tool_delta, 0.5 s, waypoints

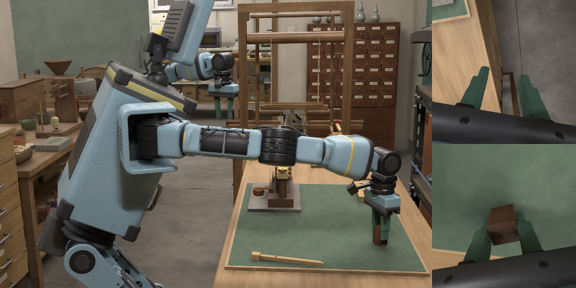R 444 624 1451, 0 100 -1, -26 1 97, 32. L 22 409 2145, 0 100 1, -87 0 49, 41. Base. Camera 671, -1 24 97, 100 3 0

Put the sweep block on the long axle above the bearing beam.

R522585450500500509468 L500500500 B500500500
